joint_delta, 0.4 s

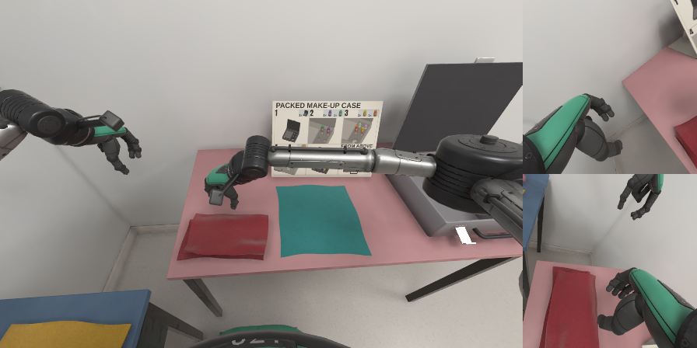R joints 77 26 -92 104 57 -52 30, 427 80 170, 0 -2 -100, 58 82 -1, 46, tips 15 16 125, 21 77 125, 4 77 125, -13 78 122, -28 79 109. L joints 30 63 -20 114 53 -76 31, 497 319 262, 0 0 -100, -100 1 0, 45, tips 15 -17 124, 23 -77 125, 6 -76 125, -10 -41 65, -22 -39 59. Torso joints 354. Base. Head -3 44. Camera 96 -4 612, 69 -4 -72, -5 -100 0

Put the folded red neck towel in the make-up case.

R495487495480513515468506t500495500i500505500m500505500r500505500l501504500 L501500500498500500499501t500500500r500500500l500500500 B500500500 E500500
